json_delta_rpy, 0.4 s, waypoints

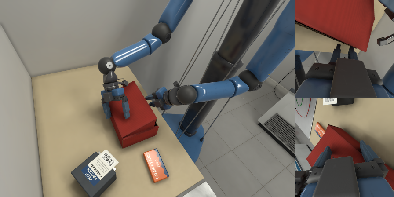R 601 0 957, 10 63 -77, 58 -67 -47, 94. L 431 1 970, 26 -65 -71, 27 -66 70, 27. Base. Camera 773 394 1559, -43 -51 -74, -84 53 12

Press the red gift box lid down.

{"right": {"position": {"x": -2.7, "y": 0.6, "z": -21.4}, "rotation": {"roll": -1.2, "pitch": -4.0, "yaw": -0.5}}, "left": {"position": {"x": -20.1, "y": 3.2, "z": 12.0}, "rotation": {"roll": -0.1, "pitch": -0.3, "yaw": 0.4}, "grip": 0.30}, "base": {"forward": 0.1, "left": 0.1, "turn_left": 0.0}}
